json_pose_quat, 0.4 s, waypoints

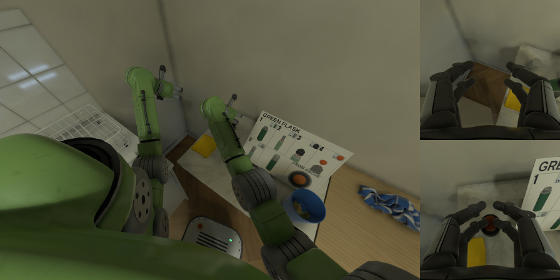R 640 93 247, 67 -26 -69, -37 -93 -1, 11, tips 19 -14 147, 18 13 146, -18 12 145, -18 -11 145. L 600 412 333, 71 5 -71, 7 -100 0, 56, tips 19 36 147, 18 -36 147, -18 -36 146, -18 36 147. Base. Camera 96 26 781, 54 20 -82, 35 -94 0
{"right": {"position": [0.640, 0.093, 0.247], "rotation": [0.070, 0.903, -0.173, 0.386], "gripper": 0.011, "thumb": [0.019, -0.014, 0.147], "index": [0.018, 0.013, 0.146], "middle": [-0.018, 0.012, 0.145], "ring": [-0.018, -0.011, 0.145]}, "left": {"position": [0.600, 0.412, 0.333], "rotation": [0.013, -0.923, -0.035, -0.383], "gripper": 0.056, "thumb": [0.019, 0.036, 0.147], "index": [0.018, -0.036, 0.147], "middle": [-0.018, -0.036, 0.146], "ring": [-0.018, 0.036, 0.147]}, "base": [0.000, 0.000, 0.000]}

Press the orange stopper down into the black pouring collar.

{"right": {"position": [0.640, 0.092, 0.243], "rotation": [0.072, 0.908, -0.172, 0.376], "index": [0.018, 0.014, 0.147], "middle": [-0.018, 0.018, 0.149], "ring": [-0.018, -0.019, 0.149]}, "left": {"position": [0.603, 0.413, 0.332], "rotation": [0.013, -0.923, -0.035, -0.382]}}
